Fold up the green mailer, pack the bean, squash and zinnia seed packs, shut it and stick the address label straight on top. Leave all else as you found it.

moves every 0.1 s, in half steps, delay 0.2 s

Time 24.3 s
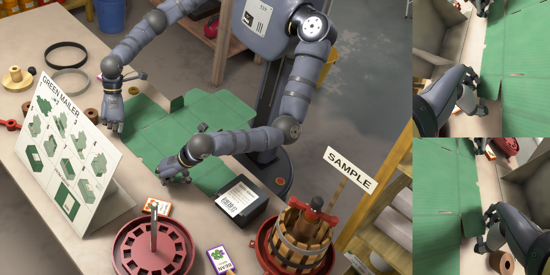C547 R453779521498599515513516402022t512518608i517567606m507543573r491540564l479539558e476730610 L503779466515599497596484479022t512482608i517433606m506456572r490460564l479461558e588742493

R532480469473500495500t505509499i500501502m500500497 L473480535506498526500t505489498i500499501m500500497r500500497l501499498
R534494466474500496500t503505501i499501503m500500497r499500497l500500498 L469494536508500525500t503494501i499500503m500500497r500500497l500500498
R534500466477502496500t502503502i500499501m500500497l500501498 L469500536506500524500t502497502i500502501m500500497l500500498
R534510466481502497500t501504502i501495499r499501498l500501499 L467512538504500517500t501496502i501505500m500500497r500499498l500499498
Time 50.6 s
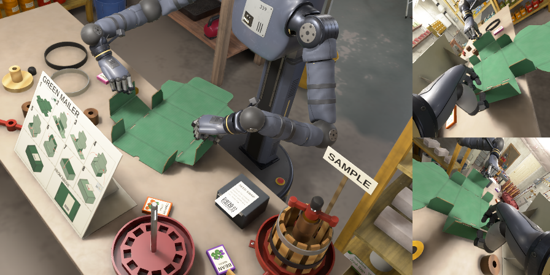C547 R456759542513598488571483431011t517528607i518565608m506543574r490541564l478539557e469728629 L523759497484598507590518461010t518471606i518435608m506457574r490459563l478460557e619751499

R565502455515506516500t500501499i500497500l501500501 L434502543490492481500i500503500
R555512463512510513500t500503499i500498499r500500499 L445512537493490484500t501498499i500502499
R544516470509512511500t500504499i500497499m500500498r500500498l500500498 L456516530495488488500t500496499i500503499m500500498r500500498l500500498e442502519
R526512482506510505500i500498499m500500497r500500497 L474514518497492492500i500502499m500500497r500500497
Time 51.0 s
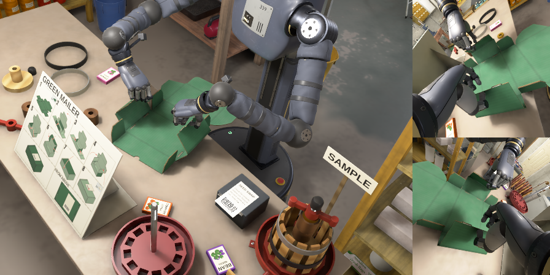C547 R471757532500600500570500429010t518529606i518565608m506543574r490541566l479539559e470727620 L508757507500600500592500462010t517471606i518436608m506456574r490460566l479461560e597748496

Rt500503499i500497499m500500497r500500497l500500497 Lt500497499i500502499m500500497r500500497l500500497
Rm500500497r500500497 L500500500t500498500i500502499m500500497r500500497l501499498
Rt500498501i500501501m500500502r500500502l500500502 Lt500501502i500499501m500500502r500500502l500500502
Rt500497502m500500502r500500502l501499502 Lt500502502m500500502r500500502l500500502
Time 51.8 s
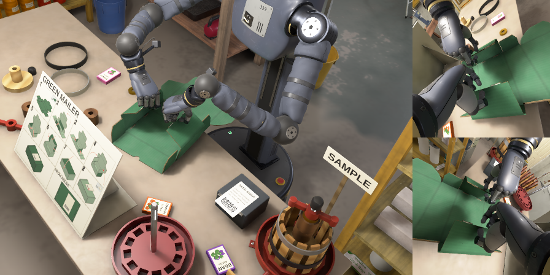C547 R477759528495600505565507425006t518532606i518562608m506543572r490540565l479539559e472727617 L502759511507600498594493467006t517468606i518438607m506457572r490460565l478461559e589748499

R466482524489488491500 L535482477505510515500
R446482535486488488500t500498500 L554482465507512516500
R434490546486490485500 L567488455508508518500t501501500
R423502553486498485500 L578502446507502519500t501500500
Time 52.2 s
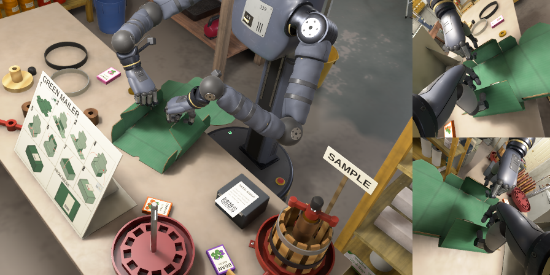C547 R473757530498600501569502427012t517527608i517565608m506543574r490540566l478539559e471727619 L506757509502600499593498464012t517473607i518435608m507457574r490460566l479461559e594749497

R418510556486506485500t501501499 L584512443509496521500e615510514
R418508556486506485500 L584510443508492518500t500499499e607506520
R420500553488504490500t500502499 L580500447505494512500t499498499e591494517
R435474542497504497500 L563472457e558478494
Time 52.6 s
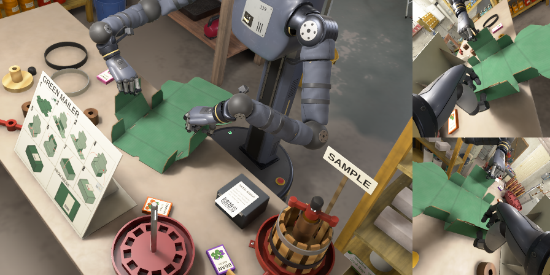C547 R458757541509599491570487429012t517527607i517565608m506543574r490540566l478539559e469727628 L521757498487599505591514462013t518473607i517435608m507457574r490460566l479461559e616750497

R453446531505502504500 L546446468498498496500e525468474
R474454518 L526456482t500499500
R492482506 L508482494
hold
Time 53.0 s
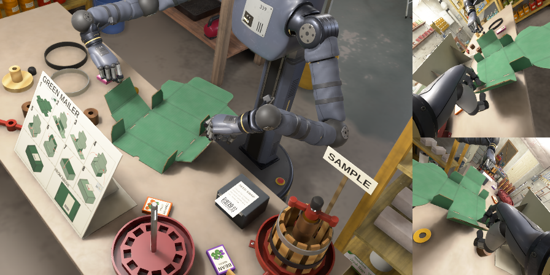C547 R444751550512598486567482428011t517528606i517565608m506543574r490540566l478539559e466723632 L535751489483598506592518465011t517472606i517435608m507457574r490460566l479461559e630746497

hold
hold
R500500500
Lt500500501i500499502m500500501
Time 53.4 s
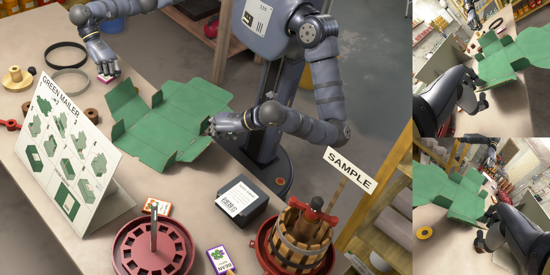C547 R443749551512599487568483428011t517528606i517565608m506543574r490540566l478539559e465721632 L536749488484598506592517465010t517471606i517435608m507457574r490460566l479461559e630745495

Lt501505507i499492510m499499508r500501504l500500501
Lt502517516i500478517m498488532r500500521l501503511
Lt500530517i501470515m498459548r497477548l499493535
Lt498533509i504470505m498446539r496445551l495462547
Lt498523501i504482499m499454518r496435531l492439532
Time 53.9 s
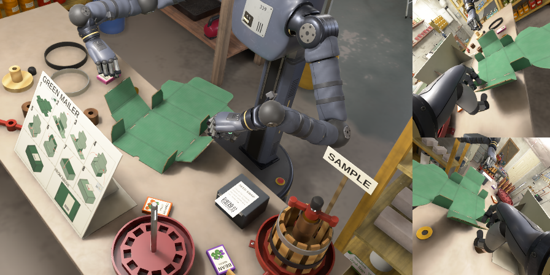C547 R443749551511599487568483428011t517528606i517565608m506543574r490540566l478539559e465721632 L536749488484599506592517465022t518477614i516425619m506456586r490461573l479462562e630745495

Lt498511498m500474503r501461509l494447509
Lt498506499m500487500r502483498l498471495
Lr501493498l500489496
Rt500500501i500501502m500500501
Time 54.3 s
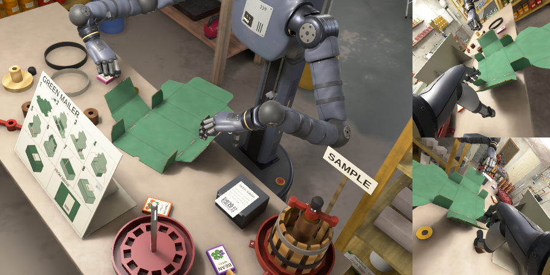C547 R443749551511599487568483428011t517528606i517565608m506543574r490540566l478539559e465721632 L536749488484599506592517465096t517509623i521395624m504401625r486400623l472409608e630745495

Rt501495508i499508510m499501508r500499504l501500501 Ll500496498
Rt501481516i500522517m498512532r499499521l502497511
Rt501471516i501530514m498541547r497523548l500507536
Rt498467509i504530506m498554540r496551551l494538547
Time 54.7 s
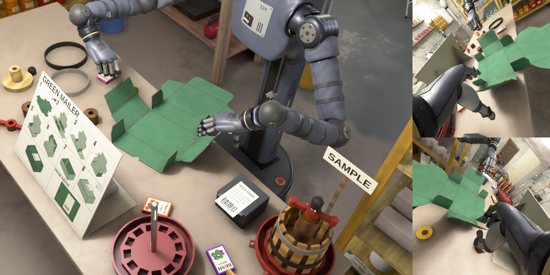C547 R443749551511599487568483428013t517527609i517568611m506543576r490540567l478539559e465721632 L536749488484598506592517465096t515513623i521395624m504394625r487394621l472397603e630745495

Rt499478502i504518500m499546519r498563532l491565530
Rt497489499m500526504r500546508l493552510
Rt498496499i501502500m500513500r501520499l499529495
Rr501508498l501511495
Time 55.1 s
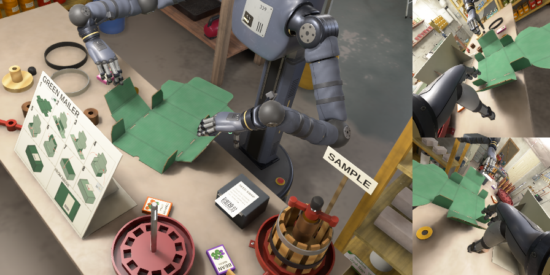C547 R443749551511599487568483428091t517492624i520604625m504593626r486584624l474572609e465721632 L536749488484598506592517465096t515513623i521395624m504394625r487394621l472396602e630745495

R505498494t499509501i500494501m500493499r500495499l501492503 L498498509496502499500t500493501i500511501m500507500r500508500l500505503
R520496480503498503500t500512501i500488500m500489499r500490499l500491504 L489494528485502503500t500488501i500516501m500512500r500513500l500509505
R535496469503498505500t500513501i500490500m500489500r500489500l500490504 L482492545476502506500t500485501i500514501m500512500r500513500l500509504
R538496464503498505500t500511500i500493499m500488500r500488500l500489501 L481494550472502508500t500487500i500513500m500512500r500513500l501509504
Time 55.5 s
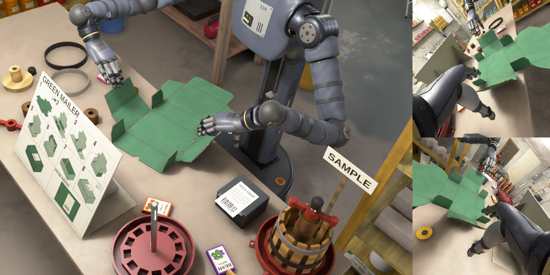C547 R443749550512599487567483428096t515490624i521602625m504604626r488604622l473600605e465721632 L536749488484599505592517465096t515511623i521397625m504395625r487395621l472397603e630745495

R540498466503498505500t500511500i500491499m500488500r500488500l499489500 L480496548472502508500t500487500i500513500m500512500r500513500l500508503
R537500466505498504500t500511500i500489500m500488500r500488500 L477500546472502508500t500487500i500512500m500512500r500513500l500513502
R538504464505498504500t500511500i500489500m500488500r500488500l500498499 L474502543472504508500t500487500i500512500m500512500r500512500l500514501
R537506466505498504500t500500499i501500500m500499500r500495500l500502500e504498477 L475506542472504508500t500489500i500512500m500512500r500512500l500511500
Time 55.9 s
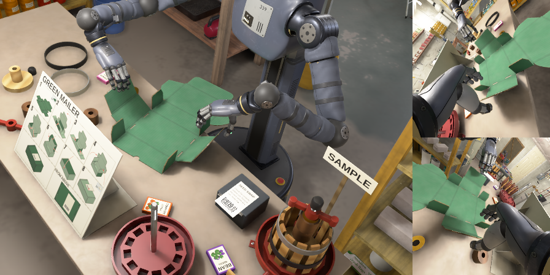C547 R451748543508599490569488429067t515507625i521589626m504587625r488588622l473581610e466722628 L532748497479597486591514460064t515494624i521417625m504412625r487413621l472408608e629746496

R539508467506498502500t500505500i500497500m500499500r500495500l500499500e504496477 L476508540472502508500t500491500i500505500m500512500r500511500l500510499
R539510467506498502500t500503500i500495500m500497500 L477512539472502508500t500491500i500505500m500507500r500505500l500509500
R537514466506498502500i500495500 L479514537472504508500t500498500m500501500r500504500
R534518466506498500500t500501500i500499500m500499500 L481518534472504508500t500501500i500502500m500502500r500501500l500502500
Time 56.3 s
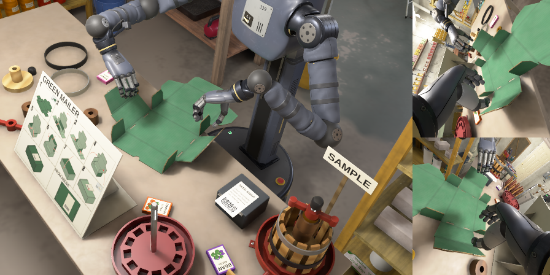C547 R459749536505600495571492430053t515513624i521582625m504580625r488578622l472580609e467722622 L526748506473590467589510456036t515480624i521431625m504427625r487429621l472425609e625750499

R531520466507498498500t500508499i500496500m500498500 L485520532472504508500t501500500i500501500m500501500r500502500l500501500
R530524468507498498500t500501500i500499500m500499500 L491524532472504508500t501492498i500504499m500503499
R527526468506500500500t500507499i500495499m500497499 L497526531472504511500t500499500i500501500m500501500
R523530467506500500500t500497500i501500500m500499500 L502526531472504511500t500495499i500503499m500502499
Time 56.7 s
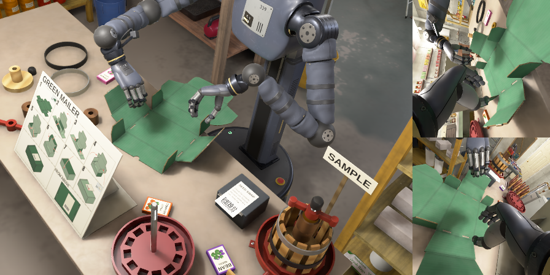C547 R466753529505600500572496430043t515518624i521577626m504577625r488576622l472578609e470723615 L522751513467580449588506452030t515477624i521433625m504431625r487432621l472430609e622754504

R521532466507498498500i500501500m500501500 L508528531472504511500t499502501i500498500m500501500
R520532467507498498500m500501500 L516530530472504511500t500498500i500501500
R516528472507500498500 L518526526478504507500t501492499i500503500m500502500
R509516487 L511514515486502504500t500499500i500499500m500499500
